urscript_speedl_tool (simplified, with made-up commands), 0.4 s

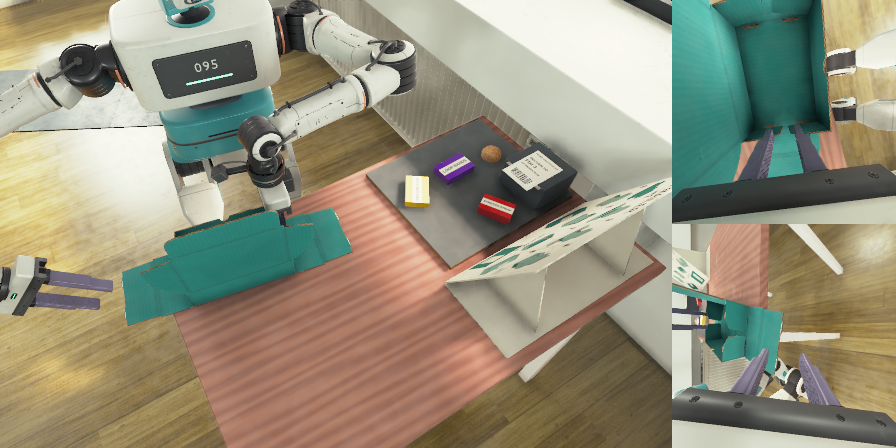R -518 847 456, 68 69 23, -65 72 -24, 56. L -143 795 580, 0 100 -2, -35 2 94, 38. Base. Camera 1608, -2 80 60, 100 3 0

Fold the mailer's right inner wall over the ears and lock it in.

right: speedl(in_tool([-0.001, 0.055, 0.016, 0.14, 0.01, -0.01]), a=5)
right: rq_move(143)
left: speedl(in_tool([0.000, 0.000, 0.000, 0.00, 0.00, 0.00]), a=5)
left: rq_move(175)
set_base([0.000, 0.000, 0.000])
